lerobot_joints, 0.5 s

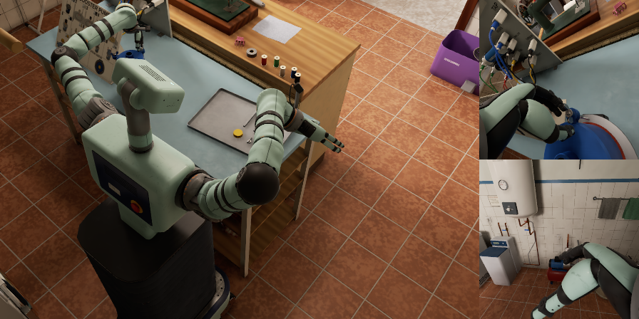R joints 23 147 7 130 -119 105 -50, 368 -391 480, 68 -20 -71, -26 -96 2, 81, tips 13 -10 103, 18 89 104, 3 90 105. L joints 46 88 -33 82 100 -92 75, 494 555 243, -14 -11 -98, -75 -63 18, 24, tips 12 -21 104, 20 -57 105, 6 -58 105. Torso joints 272. Base. Camera -447 -715 1438, 49 38 -79, 63 -78 1
{"right_j1.pos": 23.4, "right_j2.pos": 146.5, "right_j3.pos": 6.8, "right_j4.pos": 129.8, "right_j5.pos": -118.6, "right_j6.pos": 104.7, "right_j7.pos": -49.9, "right_grip.pos": 100, "right_thumb_x.pos": 12.6, "right_thumb_y.pos": -10.3, "right_thumb_z.pos": 103.3, "right_index_x.pos": 17.8, "right_index_y.pos": 89.0, "right_index_z.pos": 104.3, "right_middle_x.pos": 3.4, "right_middle_y.pos": 89.7, "right_middle_z.pos": 105.3, "left_j1.pos": 46.0, "left_j2.pos": 88.4, "left_j3.pos": -33.2, "left_j4.pos": 82.4, "left_j5.pos": 99.6, "left_j6.pos": -92.3, "left_j7.pos": 75.0, "left_grip.pos": 30, "left_thumb_x.pos": 12.4, "left_thumb_y.pos": -20.6, "left_thumb_z.pos": 104.4, "left_index_x.pos": 19.7, "left_index_y.pos": -57.1, "left_index_z.pos": 104.9, "left_middle_x.pos": 5.8, "left_middle_y.pos": -57.9, "left_middle_z.pos": 105.4, "t1.pos": 271.6, "forward.pos": 0.0, "left.pos": 0.0, "turn_left.pos": 0.0}

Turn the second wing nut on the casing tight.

{"right_j1.pos": 23.6, "right_j2.pos": 146.4, "right_j3.pos": 6.5, "right_j4.pos": 129.9, "right_j5.pos": -118.7, "right_j6.pos": 104.7, "right_j7.pos": -49.9, "right_grip.pos": 100, "right_thumb_x.pos": 12.6, "right_thumb_y.pos": -10.3, "right_thumb_z.pos": 103.3, "right_index_x.pos": 17.8, "right_index_y.pos": 89.0, "right_index_z.pos": 104.3, "right_middle_x.pos": 3.4, "right_middle_y.pos": 89.6, "right_middle_z.pos": 105.3, "left_j1.pos": 44.9, "left_j2.pos": 79.3, "left_j3.pos": -19.2, "left_j4.pos": 63.2, "left_j5.pos": 123.4, "left_j6.pos": -98.6, "left_j7.pos": -6.5, "left_grip.pos": 31, "left_thumb_x.pos": 12.5, "left_thumb_y.pos": -20.7, "left_thumb_z.pos": 104.4, "left_index_x.pos": 19.8, "left_index_y.pos": -58.2, "left_index_z.pos": 105.9, "left_middle_x.pos": 5.8, "left_middle_y.pos": -58.0, "left_middle_z.pos": 105.4, "t1.pos": 271.6, "forward.pos": 0.1, "left.pos": 0.1, "turn_left.pos": 0.0}
